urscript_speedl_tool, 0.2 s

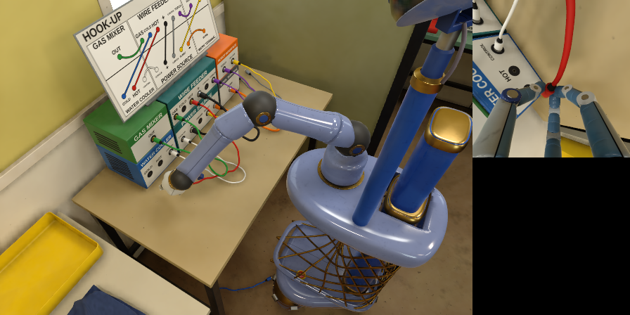R -288 1020 733, -36 80 48, -26 41 -88, 9, tips 0 -18 149, 7 8 146, -3 9 146. Base. Camera 1911, -3 76 64, 100 4 0

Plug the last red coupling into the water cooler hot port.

speedl(in_tool([-0.011, -0.100, 0.159, 0.42, 0.27, 0.37]), a=5)
rq_move(182)
set_thumb([0.000, 0.000, 0.000])
set_index([0.000, 0.000, 0.000])
set_middle([0.000, 0.000, 0.000])
set_base([0.000, 0.000, 0.00])
